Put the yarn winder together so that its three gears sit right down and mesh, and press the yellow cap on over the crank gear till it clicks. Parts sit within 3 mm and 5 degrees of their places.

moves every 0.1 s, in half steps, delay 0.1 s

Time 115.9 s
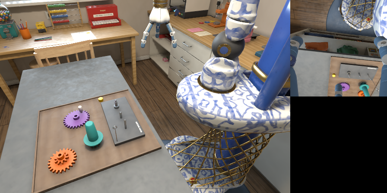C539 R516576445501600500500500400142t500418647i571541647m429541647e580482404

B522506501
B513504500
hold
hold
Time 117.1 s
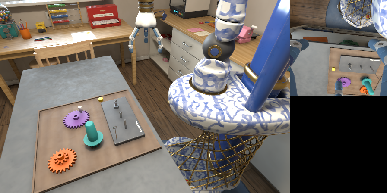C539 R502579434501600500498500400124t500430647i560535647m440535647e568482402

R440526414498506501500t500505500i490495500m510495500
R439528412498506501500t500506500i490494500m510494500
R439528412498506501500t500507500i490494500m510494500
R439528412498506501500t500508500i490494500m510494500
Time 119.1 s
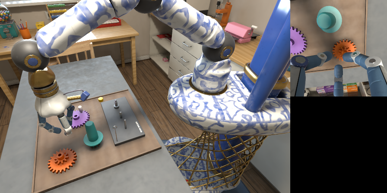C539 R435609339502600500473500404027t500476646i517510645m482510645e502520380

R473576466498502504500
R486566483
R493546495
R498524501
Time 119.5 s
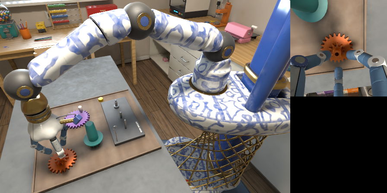C539 R430624332500600500471500404035t500475646i522513647m478513647e496537372

R500510503500500500500
hold
hold
hold
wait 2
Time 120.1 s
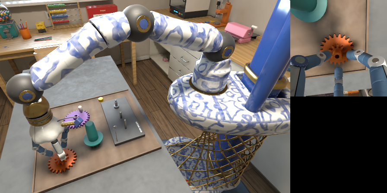C539 R430625332500600500471500404036t500474646i522513647m478513647e496538372

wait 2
R496514501t500501500i498499499m502499499
R493526504501500502500t500506498i492495497m508496497
R493530504t500502499i497498499m503498499
R497526503t500506498i492496497m508496497
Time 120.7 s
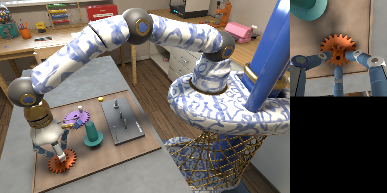C539 R429628333500600500471500404028t500478646i519511645m481511645e495540372

R500518500t500502502i500500502m500500502
R500510500i499499502m501499502
R500506500t500502501i504502502m500499502
Rt500505500m503498500
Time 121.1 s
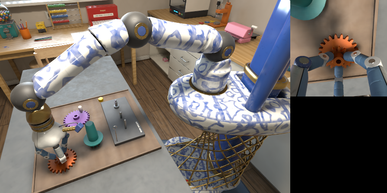C539 R428631333500600500471500404023t500480647i517510647m483510647e494542371

Rt500506500m504497500
Rt500505500m504498500
Rt500504498i494497498m505497498
Rt500512493i483490492m516491490
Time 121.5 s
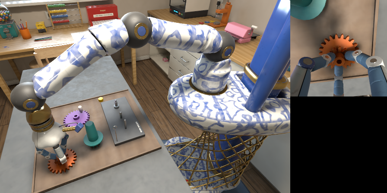C539 R428631333500600500471500404020t500485647i519511646m486509647e494542371

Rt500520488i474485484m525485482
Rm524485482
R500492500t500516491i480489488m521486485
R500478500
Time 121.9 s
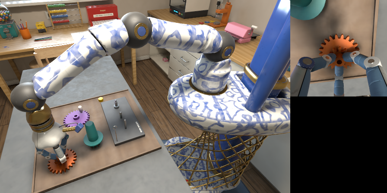C539 R428631333500600500471500404015t500486646i515509645m487508646e494542371

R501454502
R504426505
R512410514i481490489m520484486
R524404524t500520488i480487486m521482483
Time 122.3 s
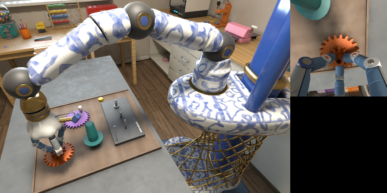C539 R429618334499600500471500404014t500485646i513510645m489509645e496536373

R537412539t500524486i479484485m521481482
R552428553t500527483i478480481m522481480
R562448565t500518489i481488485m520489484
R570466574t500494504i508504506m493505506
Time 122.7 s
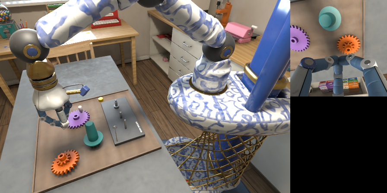C539 R438600343499600500471500404000t500492642i506503640m496501640e504517380

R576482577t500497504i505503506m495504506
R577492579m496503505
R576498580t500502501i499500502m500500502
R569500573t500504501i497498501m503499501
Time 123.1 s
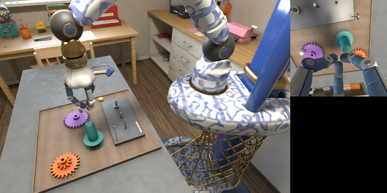C539 R454596360499600500471499404006t500489646i511506646m491505646e518500392

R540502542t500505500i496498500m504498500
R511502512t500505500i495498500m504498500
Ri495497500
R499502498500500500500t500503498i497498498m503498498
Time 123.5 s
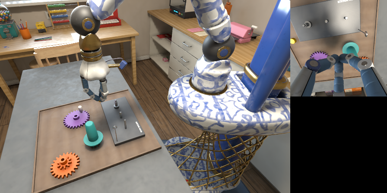C539 R461596367500600500471500404000t500493648i508505647m493505647e526494396

R494506490t500498498i501500498m499500498
R482512476t500489499i509505499m491504499
R466518455t500486499i514508500m485508500
R456524440t500484500i513508500m486508500
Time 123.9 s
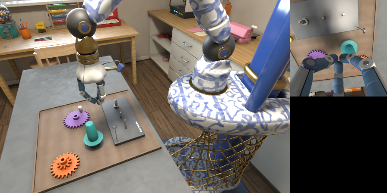C539 R459597364500600500471500404009t500487646i511506646m490506646e524495395

R447528427
R441530421500500500500
R440532420
R440532420
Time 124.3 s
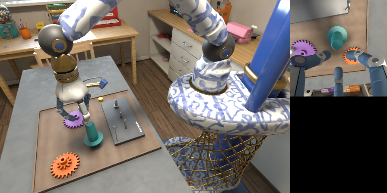C539 R447603348501600501471501404035t500474646i522513646m478513646e512506387

R441540421
R447552427
R461566446
R475576469
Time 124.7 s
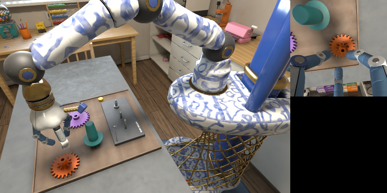C539 R435612331501600501471501404035t500474646i522513646m478513646e501525374

R488564486
R496546495
R498524501
R498508501500500500500
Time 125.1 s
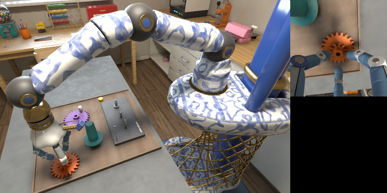C539 R432624328500600500471500404036t500474646i522513646m478513646e497537370

hold
hold
R501514502t500501500i499499500m501499500
R501526502t500502499i497498499m502499499
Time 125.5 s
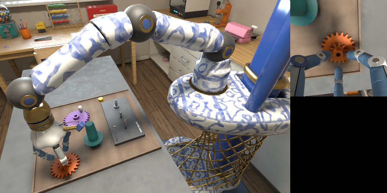C539 R432625328500600501471501404035t500474646i522513646m478513646e497537370

R500530500t500508497i490494496m510494496
R500526500t500504501i497498501m503498501
R500518500i499499501
R500512500t500501502i500500502m500500502
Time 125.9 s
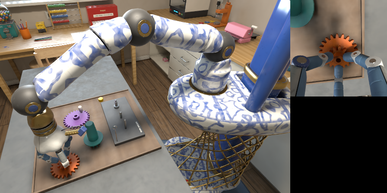C539 R432631329500600501471501404025t500479646i517510646m482510646e496540369

Rt500504500i497498500m503498500
Rt500506500i496498500m504498500
Rt500505500i496498500m504498500
Rt500501500i501500500m504498500
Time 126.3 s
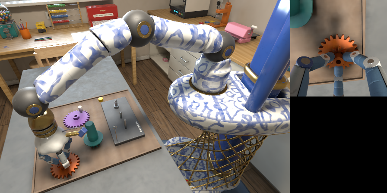C539 R432631328500600501471501404019t500483647i515509647m485509647e496540369

Rt500506497i493496497m507496497
Rt500516491i481489488m518489488
R500500500t500520489i476486484m522487484
R500486500i478487485
R500466500
R500440500i478488486m521487486
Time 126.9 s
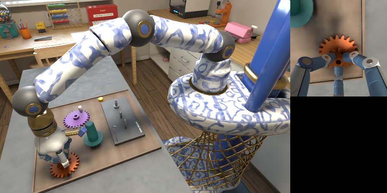C539 R432630328500600501471501404015t500485646i514508646m487508646e496539369

R500418500t500519490i477487485m522486485
R505406503t500522488i474486482m525485482
R511402512t500524486i471484479m528483479
R525414529t500525485i470484477m529482477
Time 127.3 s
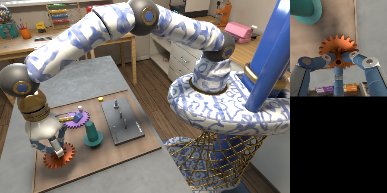C539 R433610329500600500471500404014t500485646i514507646m487508646e500528372

R541432549
R555458569
R564480579
R567494582
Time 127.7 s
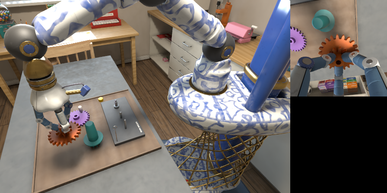C539 R443597341500600500471500404014t500485646i513507645m487508646e511509383

R568498584
R568498584
R569498585
R568498584
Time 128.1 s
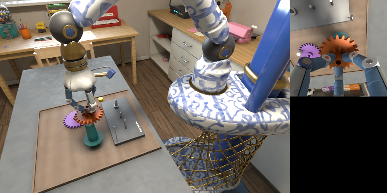C539 R456596357499600500471500404014t500485646i513507645m487508646e520498391

R565500584
R559508576
R551520564
R535540543
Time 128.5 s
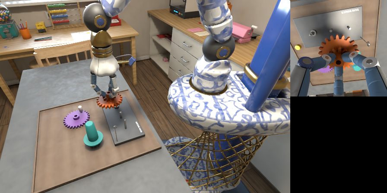C539 R470596374500600500471500404014t500485646i513507645m487508646e534490399

R520558525
R508568512
R501568504
R500556500
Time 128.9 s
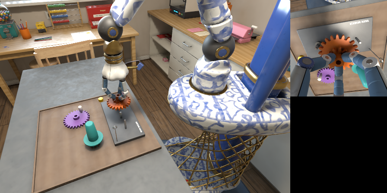C539 R475609381501600500472500404014t500485646i513507645m487508646e530492400

R502540499
R501522502
Rt500522487i473486481m526483480
R500502500t500517491i478490487m521486486
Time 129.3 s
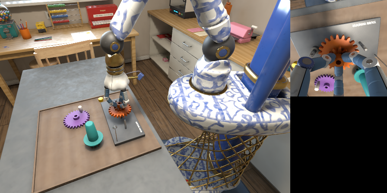C539 R475616381501600500472500404014t500485646i513507645m487508646e526494400

hold
Rm521486485
R502508499501500502500i479488486
R503514497
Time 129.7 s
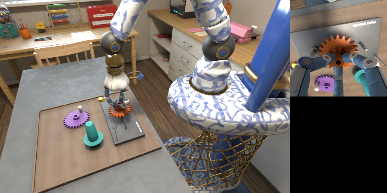C539 R475616381501600500472500404015t500485646i513508646m486508646e526494400

R500518497
R500518500
R500524500
R500528500
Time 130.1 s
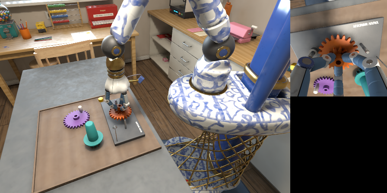C539 R476619381500600501472501404015t500485646i513508645m486508646e524495399

R500520500
hold
hold
hold
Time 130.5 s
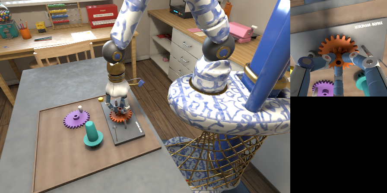C539 R476623381500600501472501404015t500485646i513508645m486508646e522497398

R500510500501500502500
R501518502
R501520502
R500518500t500513494i484491491m518490489
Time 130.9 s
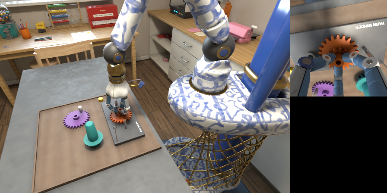C539 R476625381499600501472501404015t500485646i513508645m486508646e520498397

R502512499t500505498i494497497m506496497
R500506500t500499500i501500500m499500500
Ri501501500m499500500
Rt500498500i501501500m499501500
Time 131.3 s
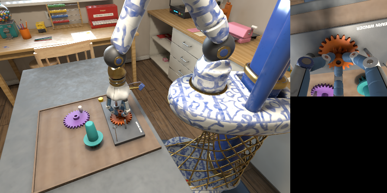C539 R476627381499600501472501404019t500483647i515509646m484509647e519499397

R500504500t500498500i501501500m498501500
Rt500494500i505503500m495503500
Rt500493500i508504500m493504500
Rt500494500i506503500m495503500
hold
